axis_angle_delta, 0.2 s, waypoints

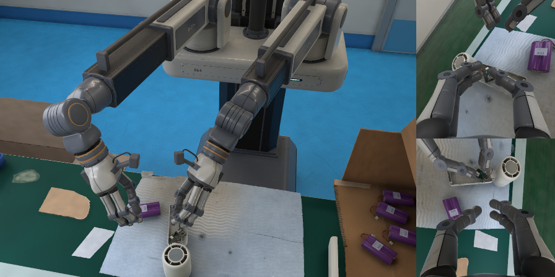R 721 -184 847, 17 45 -87, 96 11 24, 13, tips 0 -16 145, 12 15 147, -12 15 147. L 700 -95 824, 69 -38 -61, -70 -54 -47, 11, tips 0 15 146, 12 -13 147, -12 -13 147. Camera 1151 61 1503, -72 -14 -68, -18 98 -1

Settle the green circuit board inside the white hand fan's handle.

right gripper: 1.3; thumb: 0.0 0.1 0.0; index: 0.0 -0.1 0.0; middle: 0.0 0.0 0.0
left position: 0.3 -0.1 -1.0; rotation: 0.05 0.15 -0.99 0.5; thumb: 0.0 0.0 0.0; index: 0.0 -0.1 0.0; middle: 0.0 -0.1 0.0
